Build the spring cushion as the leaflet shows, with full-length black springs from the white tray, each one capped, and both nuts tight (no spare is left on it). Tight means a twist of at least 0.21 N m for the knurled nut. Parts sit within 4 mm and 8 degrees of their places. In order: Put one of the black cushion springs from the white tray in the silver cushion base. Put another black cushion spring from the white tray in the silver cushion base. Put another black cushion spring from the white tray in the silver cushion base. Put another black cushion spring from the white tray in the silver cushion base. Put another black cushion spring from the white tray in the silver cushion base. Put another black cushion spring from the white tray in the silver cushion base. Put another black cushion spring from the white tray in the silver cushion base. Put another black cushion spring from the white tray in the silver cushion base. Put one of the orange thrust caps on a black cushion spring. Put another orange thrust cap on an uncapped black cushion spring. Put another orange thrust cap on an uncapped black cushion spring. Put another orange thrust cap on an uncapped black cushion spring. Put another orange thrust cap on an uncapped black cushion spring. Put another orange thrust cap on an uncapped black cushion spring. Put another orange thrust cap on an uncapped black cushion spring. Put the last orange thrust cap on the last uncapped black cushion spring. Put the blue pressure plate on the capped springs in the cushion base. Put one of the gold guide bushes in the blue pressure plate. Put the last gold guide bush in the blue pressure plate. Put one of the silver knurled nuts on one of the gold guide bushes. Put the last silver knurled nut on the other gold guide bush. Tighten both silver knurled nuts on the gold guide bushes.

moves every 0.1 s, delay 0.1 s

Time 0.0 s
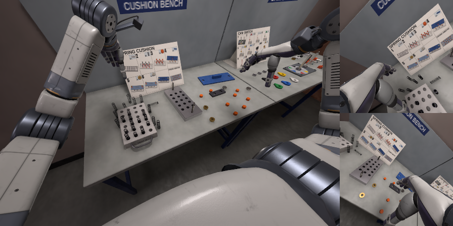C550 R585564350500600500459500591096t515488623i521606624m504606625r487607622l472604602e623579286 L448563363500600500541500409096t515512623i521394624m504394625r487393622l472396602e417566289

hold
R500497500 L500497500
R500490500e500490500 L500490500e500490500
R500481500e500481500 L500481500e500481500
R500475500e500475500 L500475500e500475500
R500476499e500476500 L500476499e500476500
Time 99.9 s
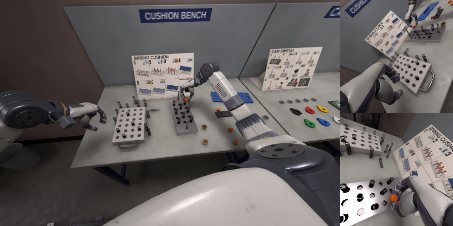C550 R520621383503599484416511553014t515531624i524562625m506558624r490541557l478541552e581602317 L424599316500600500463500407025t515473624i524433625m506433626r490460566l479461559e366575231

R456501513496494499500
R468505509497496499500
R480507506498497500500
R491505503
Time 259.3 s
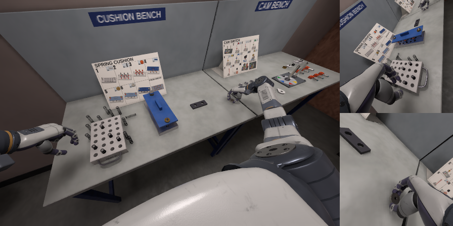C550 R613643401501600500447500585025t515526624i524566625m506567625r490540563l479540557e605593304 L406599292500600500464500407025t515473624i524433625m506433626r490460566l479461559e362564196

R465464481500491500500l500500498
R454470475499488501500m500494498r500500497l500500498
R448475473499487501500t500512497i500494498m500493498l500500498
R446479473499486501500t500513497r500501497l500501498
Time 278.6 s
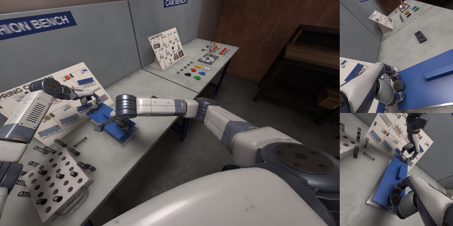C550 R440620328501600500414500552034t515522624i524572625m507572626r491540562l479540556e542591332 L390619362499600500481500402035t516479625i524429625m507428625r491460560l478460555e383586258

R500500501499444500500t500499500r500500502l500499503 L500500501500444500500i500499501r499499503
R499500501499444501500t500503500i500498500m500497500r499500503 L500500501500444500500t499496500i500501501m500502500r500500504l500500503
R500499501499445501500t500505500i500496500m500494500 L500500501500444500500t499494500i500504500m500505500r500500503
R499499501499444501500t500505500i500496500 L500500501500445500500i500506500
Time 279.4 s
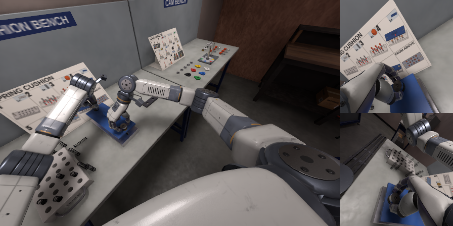C550 R440620328500600501436501423027t515526625i523568625m507567626r490540566l479539560e531583334 L390619363501600501594500466027t514475625i524433626m507432625r490460566l479461560e400587273

R500500500500543500500t500517495i499493498m500493497l501500497 L499500499499542501500t502483495i499507498m499507497r500500497l501500497
R500500499500554500500t500512497i499494499m500494498r500500497l501501497 L500500498499554500500t502482495i499507498m500508497r500500497
R499500500500556500500t501511497m500493498r500500497 L499500499499557499500r500500497l501499497
R499500500500556500500t502513497i499494499l501500498 L499500500500556499500t500484495r500500497
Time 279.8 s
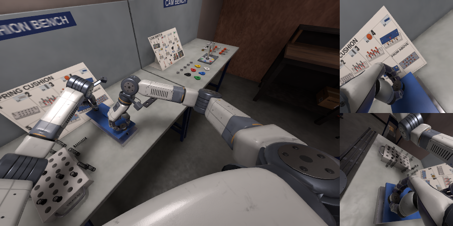C550 R440620328501600500407501463024t515528624i523568625m506567625r490540562l479540556e543585335 L390619363499600500567500426024t516472624i524434625m506433625r490460562l479461556e389589263

R499500500500556500500t502515496i499493499m500492498r500500497l500500498 L499500500500556499500r500500497l500500498
R499500500500556501500t501517495i499493498m500492497l500500498 L499500500500556499500r500499497l500500498
R499500500500555501500r500501497l500500498 L499500500500556499500
R499500500500554500500t501516495l500501498 L499500501501555499500
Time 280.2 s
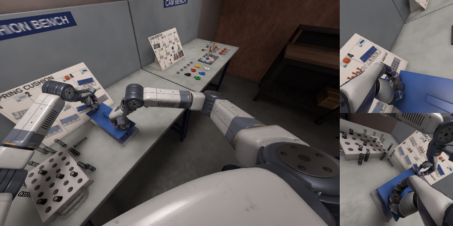C550 R440620328500600500406500534024t515527624i523567625m506566625r490540559l479540553e543589333 L390620362499600499501499400024t516472624i524434625m506433625r490459558l479460553e384586258

R499500501500553499500r500501498 L499500501501553499500t499484495r500499498l500499498
R499500501501552499500 L499499501500552499500
R500499501501543499500 L499499501500544499500
R500499501501526499500t503517495r500501499l500501499 L500499501501527499500t498484496r499499499l500499499
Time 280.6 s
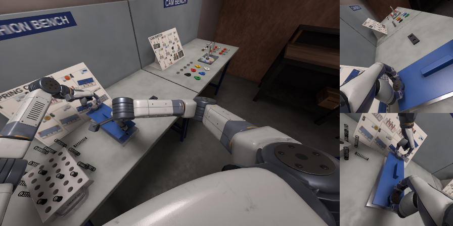C550 R440620328499600500447500585024t514527624i523567625m506566625r490541557l478541552e530593329 L390620362499600499439499421024t516472624i524434625m506433625r490458556l478459551e389579268

hold
Rt502512497i499496499m500495498r500501499
Rt502514496r500502499
Rt501510498i500497499m500496499r500501500 Lt498487497i499506499m500506498r500499500
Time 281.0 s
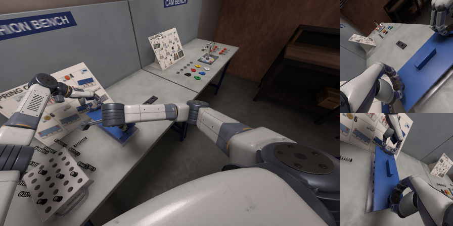C550 R440620328500600500461500592024t515527624i523567625m506566625r490542556l478542551e528594328 L390620362500600500427500431024t515473624i524434625m506433625r490458556l478458551e390578270

Rt501504500i500499500m500498500 Lt499495499i500502500m500502500
R499500501499499500500t500499500i500501500m500501500r500499500 Lt500501500i500499500m500499500r500501500
Rt500497500i500503500m500503500r500499500 L500500502500499500500t500503500i500497500m500497500r500501500
R500500500500497500500t500496499i500505500m500505499 L500500502500497500500t500504500i500495500m500495500
R500500500500483500500i500503500m500504500 L500500501500483500500m500496500
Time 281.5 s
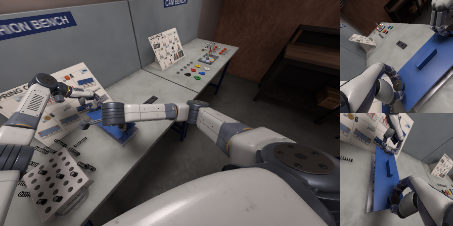C550 R440620328500600500459500591031t514523624i524570625m506569625r490542556l478542551e528594328 L390620363500600500428500430031t515476625i524431625m506430625r490458556l478458551e390578270

R500500500500466500500t500498500m500503500r500500501l500500501 L500500500500466500500t500502500i500498500m500499500
R501500500500453500500r500498503l500499501e538488513 L500500499500453500500t500502500r500500501l500500501
R501500499500447500500i500501500m500501500r500499506l501498505 L501500499500447499500i500499500m500501500r500502503l501503503
R501500500499445500500l500499503 L502500500500446499500m500499500r500501506l500501504
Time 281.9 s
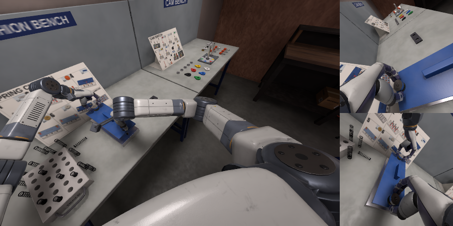C550 R440620328501600500419500559036t514521624i524571625m506572625r490540559l478540553e539590332 L389620363499600500473499404035t515479625i524429625m506428625r490459557l478459552e384585260

R500500501499444501500r500500503l501499505 L501500500500445500500l501502504
R500499501499445501500r500500502l501499504 L501499501501445500500r500500503l501500505
R500499501499444501500t501503500i500499500m500498500r500500504l501499504 L500500501501444500500t500497500i500502500m500502500r500500505l501501505
R500499500499444501500t501505500i500496500m500495500 L500500501500444500500t500494500i500505500m500505500
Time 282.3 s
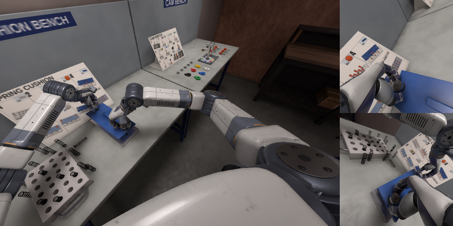C550 R440620328501600501400501491035t515522624i524572625m506572625r490540564l479539558e544585335 L390620362500600500542500409035t515478625i524428625m506428625r490460563l479461558e386588259

R499499500499444501500m500495500 L500500501499444500500r500500503
R499500500499445501500t500504500i500496500m500495500 L500500501499444500500t500495500i500505500m500505500
R499499500499446500500t500503500i500496500 L500500500499445501500t500497499i499500500m499500500
R500499500499473500500t500501499i500501500m500499499 L500500500499473501500t501491498i499502499m500502499r500500499l500499499
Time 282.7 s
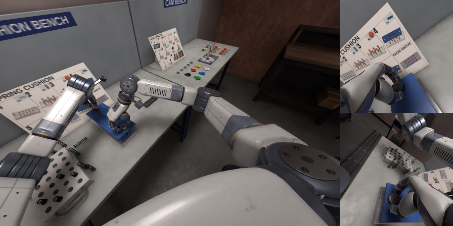C550 R440620328500600500431500428027t515525625i524568625m506567626r490541566l479539559e533582334 L390619363501600501592500460027t514475625i524433625m506432625r490460566l479461560e398588271

R500499500500512500500t500508498i499498499m500497498r500500499l500500499 L500500500499512501500t502485496i499505499m500505498r500500497l501500497
R501501500501543500500t501515496i499495499m500494498r500500497l500500497 L499500499499543500500t502484495i499507498m500508497
R500500499501554500500t501516496i499492498m500492498l501500497 L499500498499554500500t502483495i499507498m500508497r500500497l501500497e465505466
R500500499500556501500i499492498r500500497 L499500499499556499500r500500497l500500497
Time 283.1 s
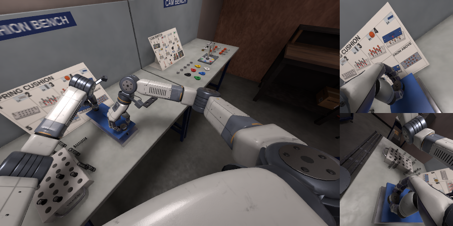C550 R440620329501600501411501454025t514528624i524568625m507567625r491541563l479539557e540584335 L390619363500600500573500432024t517473624i523434625m506433625r490460563l479461557e392589266

R499500499500556501500t503515496i499492498m499491497r499500497l501501497 L499500499500556499500t499484496
R500500499500555501500t503516496 L499500499500556499500t498484496r500500497l500500498
R499500499500555500500r500500497l500500498 L498500499500556499500l500499498
R499500500500556500500r500501497l500500498 L498500500500556499500r500499497l500499498
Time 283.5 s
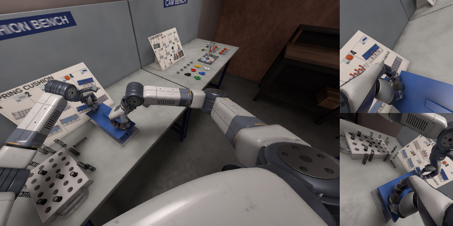C550 R440620328501600500403501524024t514527624i523567625m506566625r490540560l479540554e544585335 L390619362499600499510499400024t516473624i523434625m506433624r490460559l479461554e384588258

R499500500500555500500t503515496m500493497r500500498 L498500500501554499500t498485496m500507498r500500498
R499500500501553500500t501507498i500496499m500497499r499500500 L498500501501553499500t499493498i500503499m500503499r500500499
R499500500501552500500t499500500i500501500m500501500r500500502l500500501 L498500501501553499500t500501500i500499500m500499500r500501502l500501501
R499500500501534500500t500498500i500503500m500503500 L499500501501535499500t500502500i500498500m500498500e517485527
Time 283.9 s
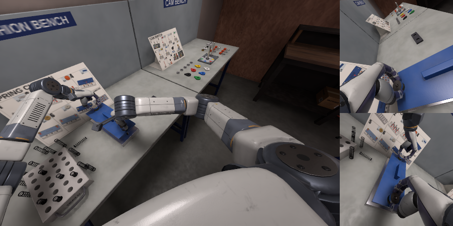C550 R440620328500600499441500581026t514526624i524568625m506567625r490541559l479540553e534591331 L390619362499600500445499417026t518474624i524433625m506432625r490460558l479460553e387582265

R499500500501500499500t501496500i500505500m500504500r500500501 L499500501500501499500t499504500i500496500m500496500r500500501
R499500501501468499500m500503500e524490509 L500500501500469500500t499503500m500496500
R500500500500451499500i500501500 L500500500500451500500m500498500e486524471
R501499500500445500500t500499500m500502500r500500501l501500501 L502499500501446500500t499502500i500499500m500499500r500500502l501500502
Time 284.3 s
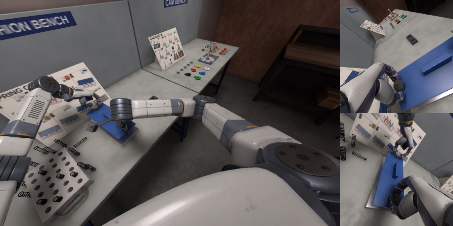C550 R440620328501600500425500566034t514522624i524572625m506571625r490541560l478540554e538589333 L389620362499600499463499407033t517478624i524430625m506428625r490460559l478461553e386586262

R501500500500444500500t500499500r500500502l501500502 L502500500501444499500i500498500r500500503l501501502
R500499501500445501500i500501500l501499502 L501500501501445500500t499501500r500500504l500499504
R500499501499445501500m500501500r500499503l500499502 L500500501500445500500t499501500m500499501r500499503l500500503
R500499501499446501500t501504500i500497500m500495500r500500504l500500504 L500500501500446500500t499495500i500503501m500504501r500500504l500500504
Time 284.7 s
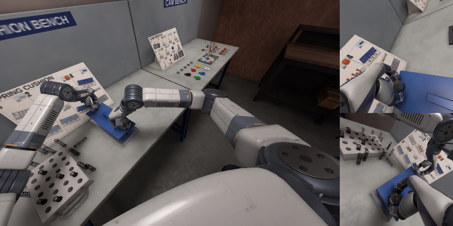C550 R440620328501600501400501501035t514522624i524572625m506572625r490540563l479539556e545584335 L390619362500600500533500406036t516479624i524428625m506428625r490460563l479461557e387591259

R500499501499446501500 L500500501500446500500
R499500500499445501500 L500500501500445500500t499495500i500504500m500505500
R499500500499444500500t500503500i500497500m500499500r500500501 L500500500499445500500t500499500i500501500m500501500
R499500500499453500500t500498500i500497500 L500500500499453500500t501494499i500502499m500502499r499500499l500499499
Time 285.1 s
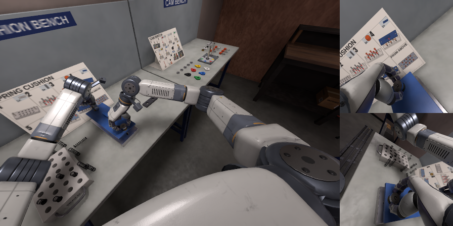C550 R440620328501600500424501436028t515525624i524569625m506568625r490541566l479539560e536581335 L390619363501600501587500450029t514476625i524432625m506432626r491460566l479461560e397591269

R499499500500488501500i500497500m501501500 L500500500499488501500t502488497i499505499m500505498r500500497l501500498e508494510
R500500500500526500500t500504499i499500500m500498499r500500499 L500500500499525501500t502483495i499508498m499508497r500500497l501500497
R501500500501550500500t501512498i499497499m500495498r500500497l500500497 L500500499499549500500r500500497l501500497
R500500500500555500500t501513497i499496499m500494498l501500497 L500500499499555500500t501483495m500508497r500500497
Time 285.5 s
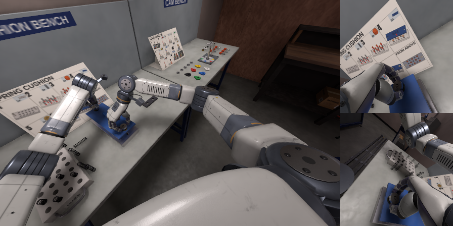C550 R440620328501600500416501445026t515526624i523568625m506567625r490540565l479539559e538582336 L390620363500600500580501441024t516473624i523434625m506433625r490460563l479461557e395591268

R499500500500554501500t502513497i499494498m500493498r500500497 L499500500499556499500t500484496i499507498r500500497l500500497
R499500500500553501500t502515496i499493498m500492498r500500497l501501498 L499500500500555499500r500500497
R499500500500553500500l500500498 L499500500500554499500t499484496r500500497l500500498
R500500500500555500500i499493499r500500497l500500498 L499500500500555499500r500499497l500499498
